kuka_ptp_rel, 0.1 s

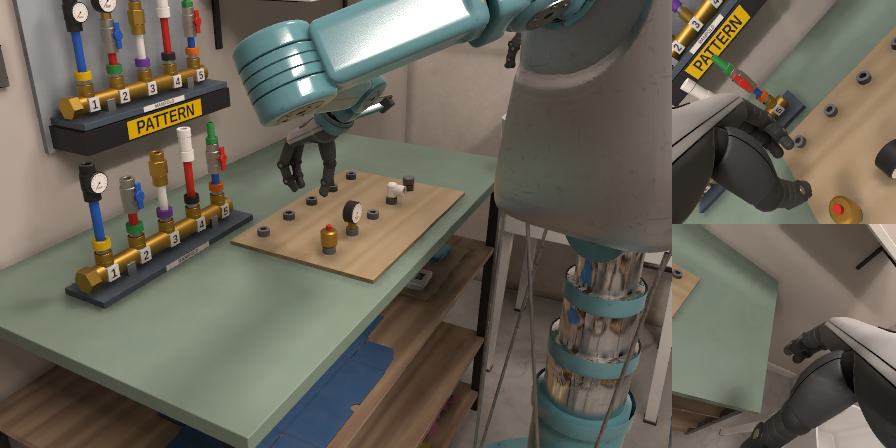R joints 16 39 3 144 38 -110 31, 378 -292 260, 0 0 -100, 100 0 0, 96, tips 15 -12 123, 21 106 124, 4 106 125. L joints 52 68 -78 130 22 -74 87, 405 291 128, 1 0 -100, -97 -25 -1, 39, tips 15 -20 124, 22 -73 125, 4 -74 125. Torso joints 377. Base. Camera -410 901 529, 70 -57 -42, -64 -77 -1

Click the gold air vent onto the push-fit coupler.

L: PTP_REL {A1 -2.02, A2 -0.61, A3 -0.96, A4 0.06, A5 -3.04, A6 -0.17, A7 1.84}
L: GRIP(39.2)
